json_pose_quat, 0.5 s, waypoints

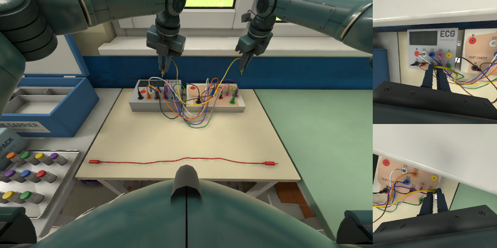R 652 -231 173, 27 -1 -96, 50 -86 14, 11. L 601 84 190, 23 22 -95, -19 -94 -26, 10. Base. Head 0 49. Camera 107 0 431, 66 0 -75, 0 -100 0
{"right": {"position": [0.652, -0.231, 0.173], "rotation": [0.039, 0.954, 0.266, 0.130], "gripper": 0.011}, "left": {"position": [0.601, 0.084, 0.190], "rotation": [0.123, -0.981, 0.111, -0.101], "gripper": 0.010}, "base": [0.000, 0.000, 0.000], "head": [0.001, 0.850]}

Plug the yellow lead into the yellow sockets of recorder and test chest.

{"right": {"position": [0.679, -0.231, 0.101], "rotation": [-0.041, 0.954, 0.166, 0.246], "gripper": 0.000}, "left": {"position": [0.621, 0.055, 0.125], "rotation": [0.022, -0.968, -0.072, -0.241], "gripper": 0.000}, "head": [-0.001, 0.848]}
